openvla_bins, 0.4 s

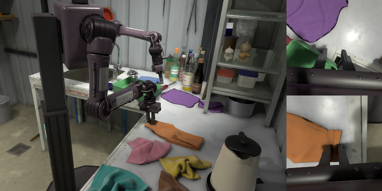R 43 150 1257, 5 92 38, -88 -13 45, 17. L 121 -95 1453, 22 89 40, -5 42 -91, 34. Camera 676, 5 -91 -42

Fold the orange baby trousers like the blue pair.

130 128 127 127 127 128 26 128 128 128 128 128 128 79
